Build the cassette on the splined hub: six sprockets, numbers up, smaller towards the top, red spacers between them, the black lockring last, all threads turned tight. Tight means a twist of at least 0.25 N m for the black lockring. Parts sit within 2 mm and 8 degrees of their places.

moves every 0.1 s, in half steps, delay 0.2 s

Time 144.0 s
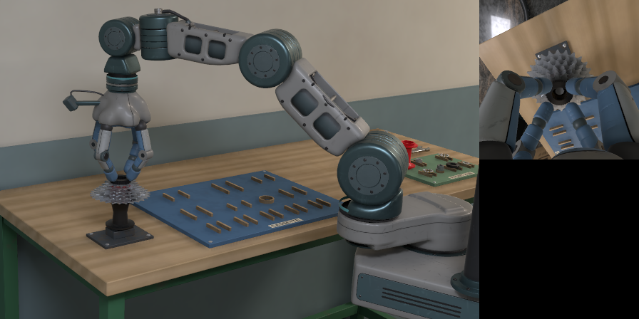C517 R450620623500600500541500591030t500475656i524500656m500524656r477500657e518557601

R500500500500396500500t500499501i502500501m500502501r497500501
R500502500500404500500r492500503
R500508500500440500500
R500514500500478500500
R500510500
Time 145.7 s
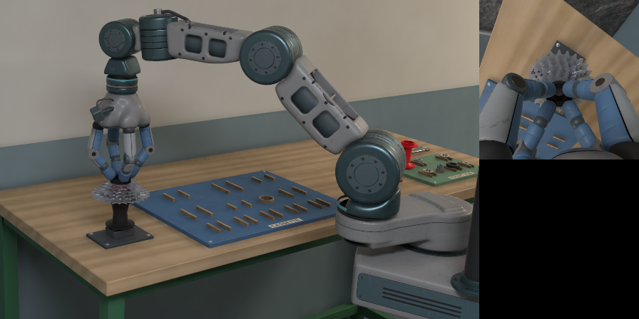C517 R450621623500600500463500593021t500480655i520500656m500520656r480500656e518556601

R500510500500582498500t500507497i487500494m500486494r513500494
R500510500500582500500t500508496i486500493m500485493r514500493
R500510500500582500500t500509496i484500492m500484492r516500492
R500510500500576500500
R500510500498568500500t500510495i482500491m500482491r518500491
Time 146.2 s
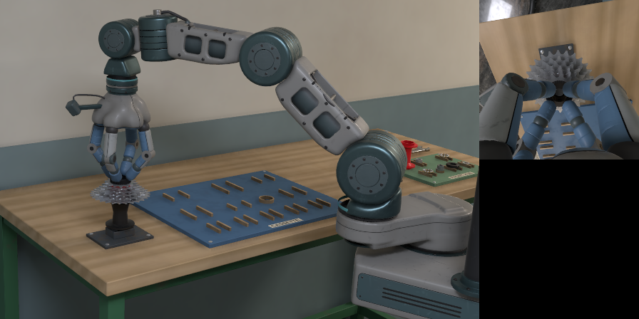C517 R450621623500600500533500594021t500480655i520500656m500520656r480500655e518557600

R500510500498558500500t500511495i481500490m500481490r519500490
R500510500500548498500
R500510500500534498500
hold
R500510500500506500500
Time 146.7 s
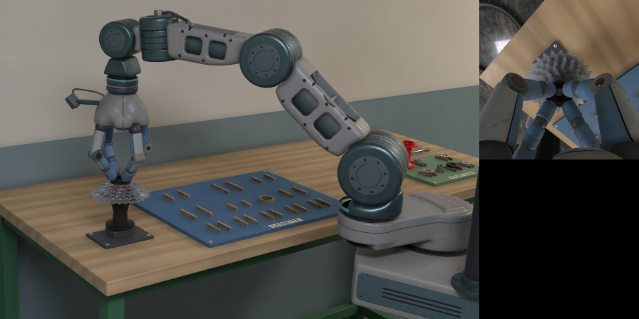C517 R450621623500600500579500562020t500480655i520500656m500520656r480500655e518557600

hold
hold
hold
R500510500500526498500
R500510500500550498500
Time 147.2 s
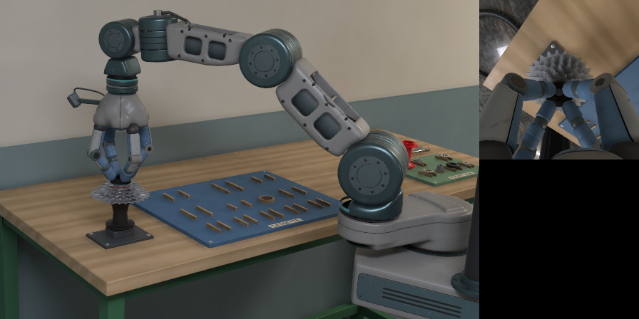C517 R450621623500600500582500557020t500480655i520500656m500520656r480500655e518557600

R500510500498558500500
R500510500500558500500
R500510500500560500500
R500510500500556498500
R500510500500536498500
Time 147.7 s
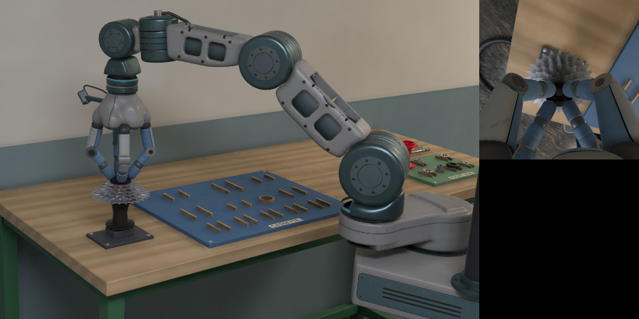C517 R450621623500600500598500518020t500480655i520500656m500520656r480500655e518558600

R500510500500516500500
hold
hold
R500502500
R500494500500496498500t500507496i487500493m500487493r513500493
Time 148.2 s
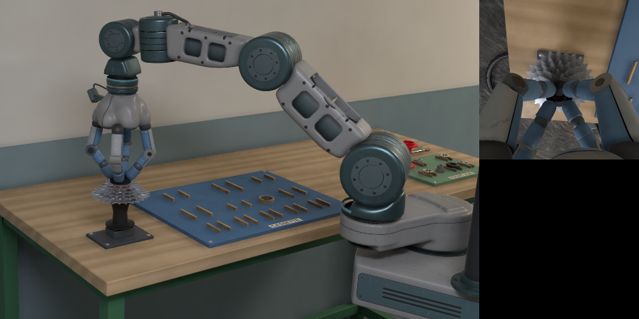C517 R450621623499600500600501497020t500480656i520500656m500520656r480500655e518559599

R500492500500462500500t500499500i498500499m500498499r502500499
R500492500500426500500t500494502i506500502m500506502r494500502e502496502
R500494500500408500500t500492502i507500502m500508502r492500502e500498502
R500500502500404500500t500495502i506500502m500506502r494500502
R500500502500404500500i502500501e502496502
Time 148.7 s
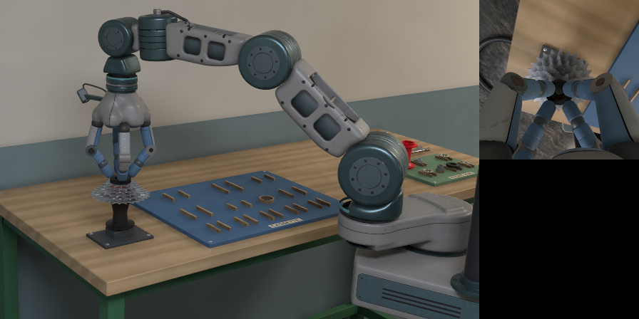C517 R450620623500600500594500533026t500477656i522500656m500522656r478500656e518558600

R500498500500404500500t500501500
R500502498500404500500
R500502500500404500500e498498502
R502500502500404498500m500499500
R502500500500410498500
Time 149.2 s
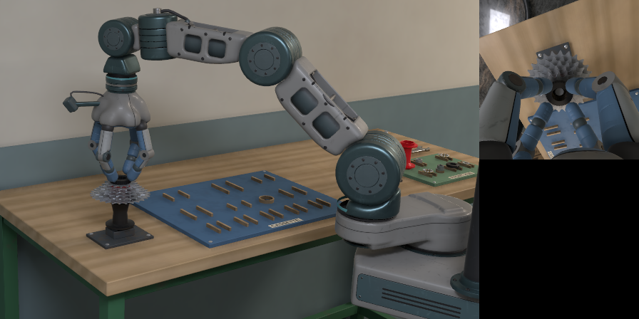C517 R450620623500600500534500594033t500474657i526500658m500526658r474500658e519556601

R500508502500444500500
R500514500500478500500
R500510498
hold
Rr501500500
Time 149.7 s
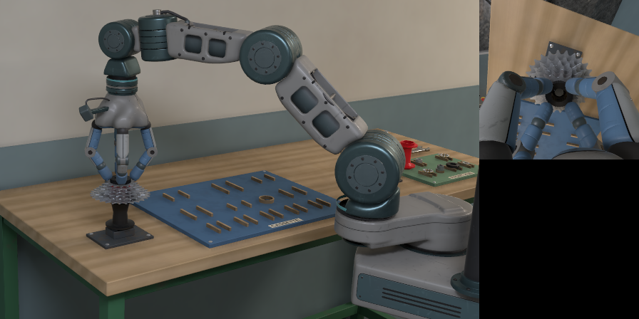C517 R450621623500600500481500598032t500475657i525500658m500526658r474500658e519556601

Rt500505499i492500497m500491497r509500497
hold
Rt500504498i492500497
R500508500m500493497r506500497
R500508500t500504498i492500497m500492497r507500497
Rt500504499m500492497
R500508500500518500500t500504499i493500497m500493497r506500498
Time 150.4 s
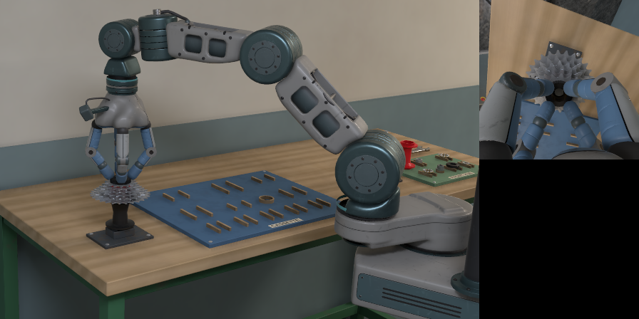C517 R450621623500600500481500598025t500477656i521500656m500521656r479500656e519556601

R500510500500546500500t500505499i491500497m500492497r508500497
R500510500498566498500t500505498i491500496m500491496r509500496
R500510500498574498500i489500496m500490496r510500496
R500510500500578498500t500506498i488500495m500488495r511500495e497512495
R500510498500580500500t500507497i487500494m500487494r512500494e498512492
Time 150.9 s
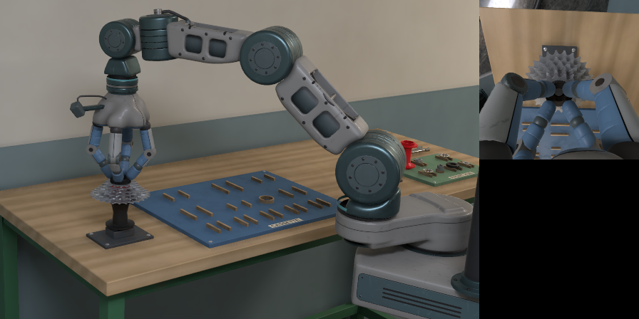C517 R450621623500600500515500599021t500479656i520500656m500520656r480500656e519556601

R500510498500576500500i486500493m500486493r514500493e499508494
R500510500500568498500t500508496i485500492m500485492r515500493
R500510500500558498500t500509496i484500492m500484492r516500492
R500510500500548500500t500510495i483500491m500483491r517500491
R500510498500536500500i482500490m500482490r518500490
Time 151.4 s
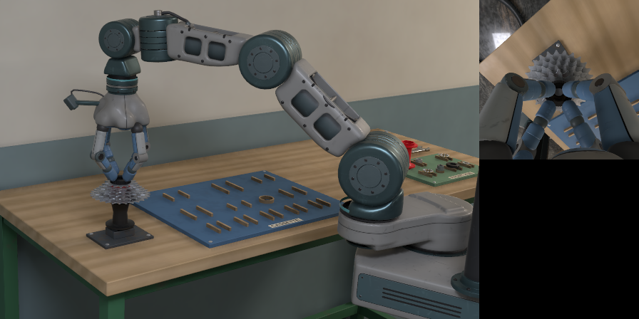C517 R450621623500600500572500570020t500480656i519500656m500519656r480500656e518558600

Rt500512494i480500489m500481489r520500489
R500510498500510498500
hold
hold
R500504500t500510495i482500491m500482491r518500491
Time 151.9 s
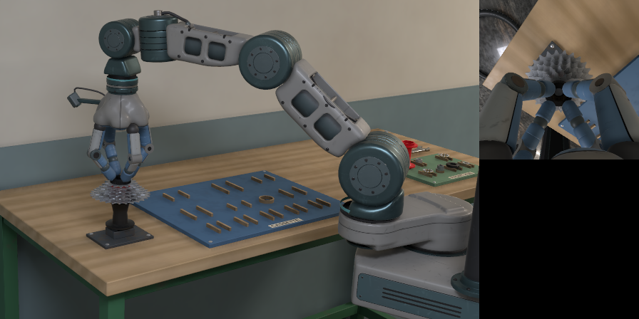C517 R450620623500600500583500556021t500479656i520500656m500520656r479500656e518558600

R500496500t500503498i493500496m500493496r507500496
R500486500t500494501i505500500m500505500r496500500
R502472500t500491502i510500502m500510502r491500502
R506454499t500491502i511500502m500511502r490500502e504496499
R512446499i507500502m500507502r493500502e509488502
R522440495t500499500
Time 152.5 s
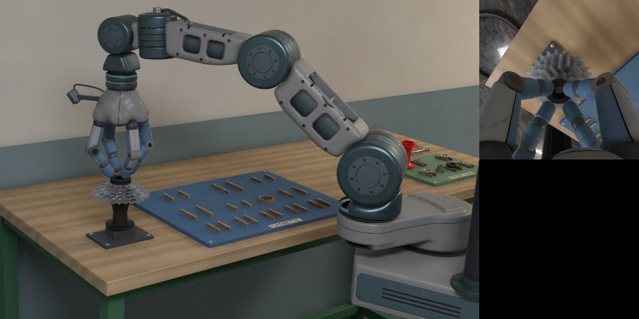C517 R450618623500600500584500555029t500475656i523500656m500523656r477500656e518557600

R530440496
R532450497
R532464497
R526478499
R518488498
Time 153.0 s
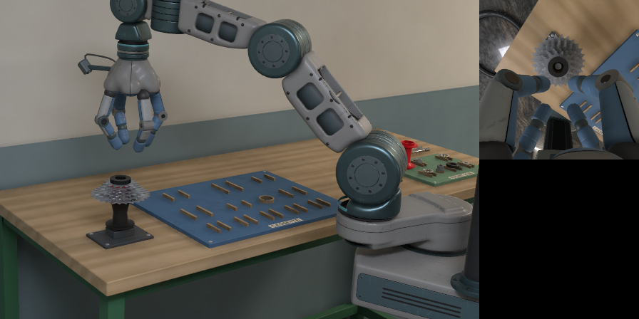C517 R456603622500600500584500554040t500470657i530500658m500530658r470500658e523552600

R508496498
hold
hold
hold
hold
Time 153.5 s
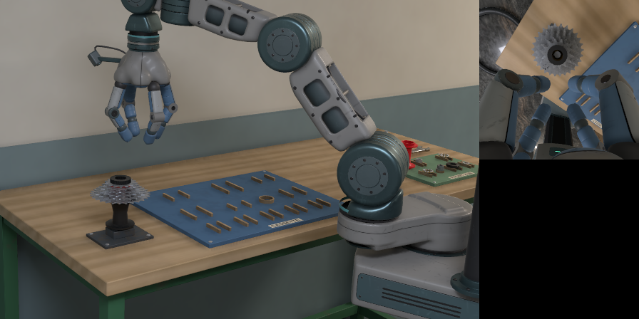C517 R460600622500600500584500554040t500470657i530500658m500530658r470500658e526550599

hold
hold
hold
hold
hold
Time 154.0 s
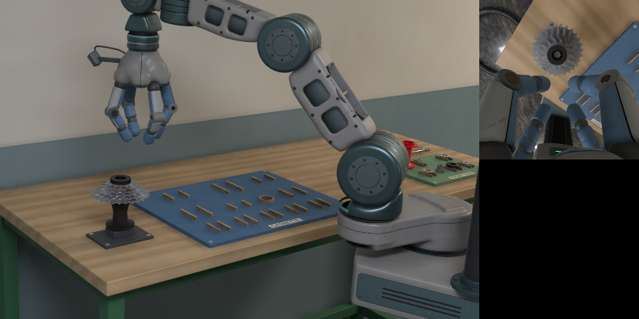C517 R460600622500600500584500554040t500470657i530500658m500530658r470500658e526550599

hold
hold
hold
hold
hold
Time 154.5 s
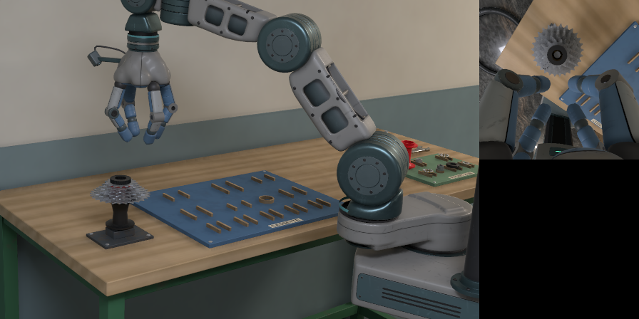C517 R460600622500600500584500554040t500470657i530500658m500530658r470500658e526550599

done
